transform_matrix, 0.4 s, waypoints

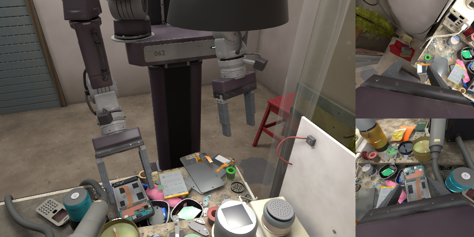R 506 -261 61, 65 12 -75, 19 -98 1, 85. L 415 55 126, 25 9 -97, 29 -96 -2, 78. Camera 909 -227 504, -83 18 -53, 24 97 -4
right matrix: 0.735 0.192 0.650 0.506 0.151 -0.981 0.119 -0.261 0.661 0.010 -0.750 0.061; gripper: 0.085
left matrix: 0.924 0.294 0.245 0.415 0.279 -0.956 0.092 0.055 0.261 -0.016 -0.965 0.126; gripper: 0.078

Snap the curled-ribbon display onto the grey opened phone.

right matrix: 0.742 0.174 0.648 0.489 0.132 -0.985 0.114 -0.268 0.658 0.001 -0.753 0.045; gripper: 0.087
left matrix: 0.876 0.428 0.221 0.386 0.412 -0.904 0.117 0.118 0.250 -0.012 -0.968 0.160
